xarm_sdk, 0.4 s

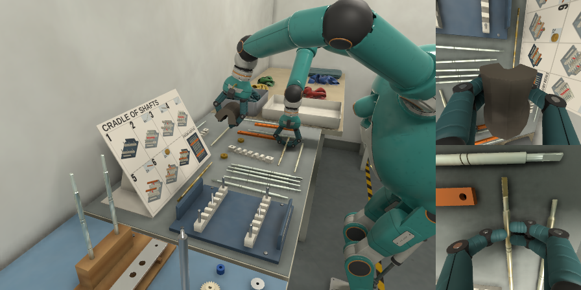R 421 -84 3, 1 0 -100, -100 -1 -1, 2, tips 0 -11 129, 12 9 130, -12 9 130. L 578 260 221, 27 0 -96, 96 0 27, 25, tips 0 22 146, 12 -20 147, -12 -20 147. Base. Camera 288 1088 554, 33 -84 -43, -93 -37 1
right.set_servo_cartesian([421.2, -84.3, 3.4, -179.3, 0.1, -89.6])
right.set_gripper_position(16)
right.move_thumb(0.0, -10.6, 128.9)
right.move_index(11.5, 8.8, 129.7)
right.move_middle(-11.5, 9.1, 129.6)
left.set_servo_cartesian([578.4, 260.4, 221.5, 164.6, -0.1, 89.9])
left.set_gripper_position(168)
left.move_thumb(0.0, 22.3, 145.8)
left.move_index(11.5, -19.9, 146.9)
left.move_middle(-11.5, -19.5, 146.9)
base.move(0.0, 0.0, 0.0)

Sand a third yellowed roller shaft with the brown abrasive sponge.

right.set_servo_cartesian([421.2, -84.8, 1.0, -179.3, 0.3, -89.7])
right.set_gripper_position(0)
right.move_thumb(0.0, -8.6, 127.9)
right.move_index(11.5, 6.8, 128.7)
right.move_middle(-11.5, 7.1, 128.5)
left.set_servo_cartesian([578.3, 260.4, 221.5, 164.6, -0.1, 89.9])
left.set_gripper_position(148)
left.move_thumb(0.0, 19.9, 145.2)
left.move_index(11.5, -18.8, 146.8)
left.move_middle(-11.5, -18.5, 146.9)
base.move(-0.2, 0.1, 0.0)
